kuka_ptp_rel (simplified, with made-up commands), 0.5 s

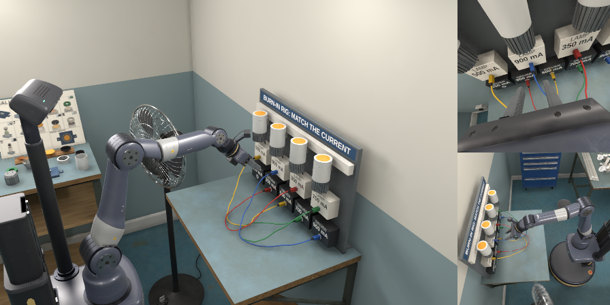R joints -10 26 67 -11 42 15, 681 76 1091, 73 -1 -69, 0 -100 1, 40. Torso joints 394. Base. Camera -15 -1159 1901, 38 80 -47, 90 -43 -1

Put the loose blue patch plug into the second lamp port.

PTP_REL {A1 -2.05, A2 -13.28, A3 10.78, A4 -1.24, A5 3.64, A6 1.85}
GRIP(44.8)
